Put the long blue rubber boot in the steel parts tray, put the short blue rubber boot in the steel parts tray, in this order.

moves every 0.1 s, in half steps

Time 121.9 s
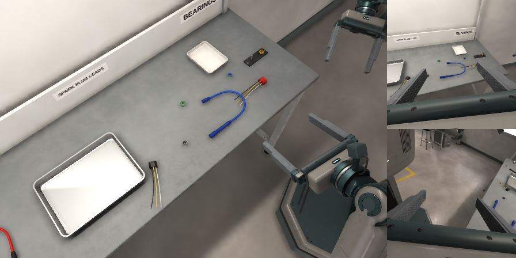C562 R627698411468548418405489531128e700729489 L556666334462547580586486549128e569697226

R502498499500500500494 L503498500500500500494
R487502502502502499500 L498508507498504501500
R461506504505508496488 L487520519494512502490
R429514508507514492500 L475538533491520504500
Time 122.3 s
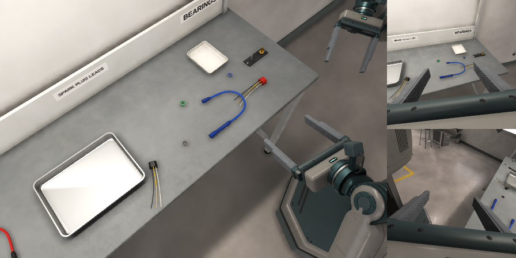C562 R625699412467549419406489532112e699729489 L555667335464548580587487547112e568698227

R398518510507520490489 L462552546486528505490
R378524513511522487500 L454566556483534507500
R363526514512526486490 L451574561482538509489
R359528514512528486500 L450578564482540509500
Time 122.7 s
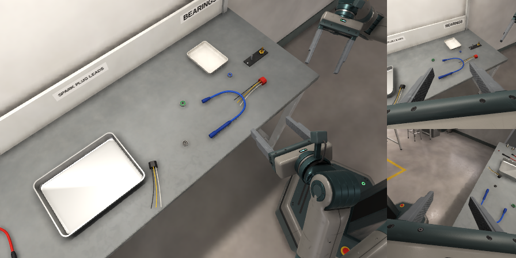C562 R604703414462556426410495543091e685726489 L547678345478555581595494530091e565705235

R355530515512530486489 L450580564480540507489
R356534517513530488500 L452582563479540508500
R356536517515530487489e395482468 L452584563479540508489
R357538516515528487500 L452584563480540510500
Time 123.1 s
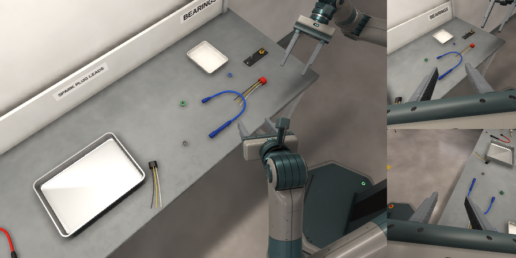C562 R581709416457564437417499556069e669723485 L539692355494563577600500507069e560710246

R356538514514530485489 L453586562480540510489
R357540516514530485500 L455588560480540510500
R359542514515530487489 L458588558480540510489
R362546515513530488500 L460590557480540510500
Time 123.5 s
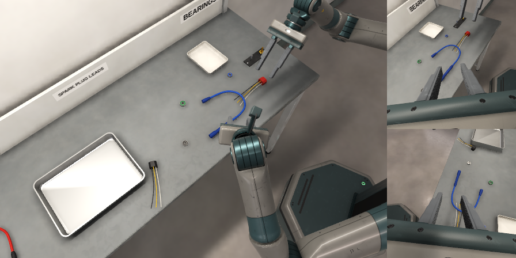C562 R557716419454572448426501567047e653719479 L531706365508571570599504484047e556713259

R363550514513528488500 L462592556480540510500
R363556514513530488500 L465596553479540508500e479506593
R365560512515530487500 L466598552479540508500e480502597
R371568510515530487500 L470600550480540510500
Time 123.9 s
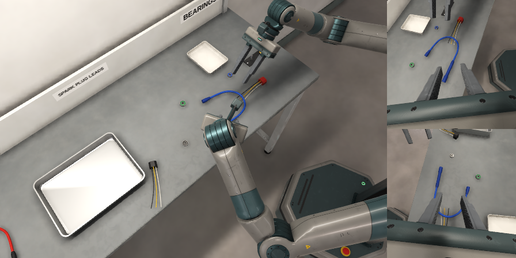C562 R535725421454579461437502578047e639715471 L525722374520579558592505461047e552714273

R376574510515528487500 L474602546480540510500
R388582506513528488500 L482602540480540510500
R401588504513526488500e432488421 L489600536482538509500
R424586501511522492500e448502429 L496592528485528506500
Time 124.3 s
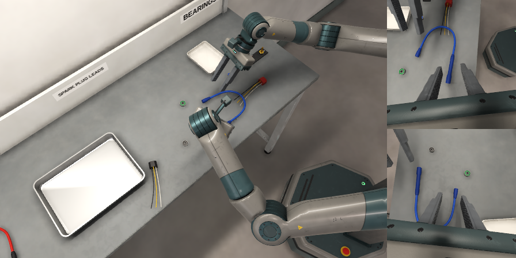C562 R517738422456585473449501586047e626711460 L521738380528585544581504441047e550713287

R446580498 L502578523489516506500
R468560497 L503556515
L504532509498502504500
hold
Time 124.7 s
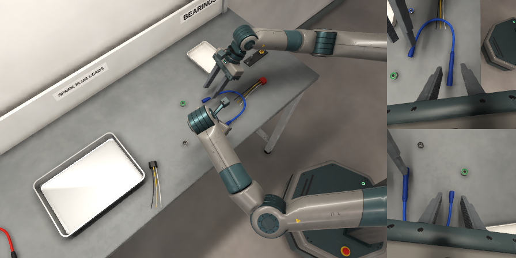C562 R511748421456587477453500588047e622712453 L521748383529587540578503437047e551715291

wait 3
R503498500
hold
R506496501 L506496501
L506494501
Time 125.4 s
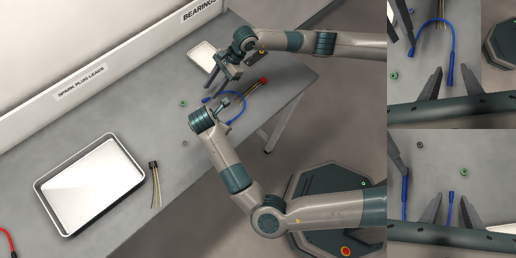C562 R511748421455587477453499588047e622713453 L521748383528587540578504437047e551715291

hold
hold
hold
R502500499500500500496 L504502502500500500496
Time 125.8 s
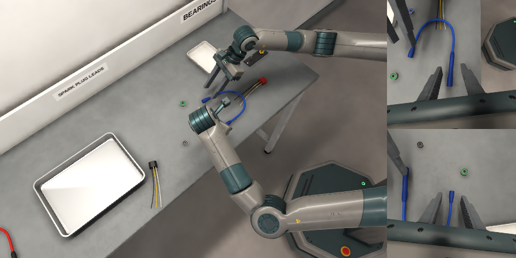C562 R512748421455587477453499588045e622713453 L522747383528587540578504437047e551715291

R493518498499498498500 L509520508
R484538492 L513540518500500500494
R477550489497496500500 L517552523
R476552488498496501497 L516554525
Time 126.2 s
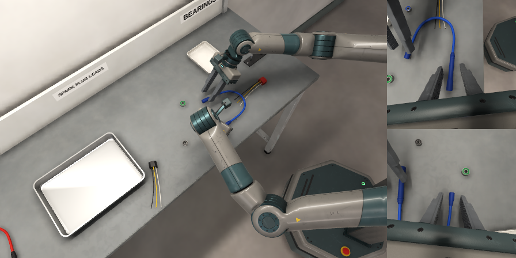C562 R509754420457587475451501587040e621713450 L523754386529587540578503437041e552718292

R480542490 L515544521500500500497
R486532491 L512532516
R492518493 L510518510
hold
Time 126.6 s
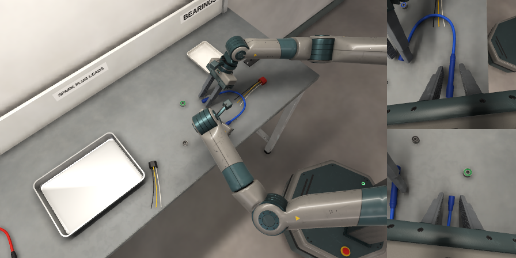C562 R506759419457586475451500587040e619714447 L525759388529587540578503437040e554721294

L504502502
R501498502500500500460 L503498500500500500460
L503498500
hold
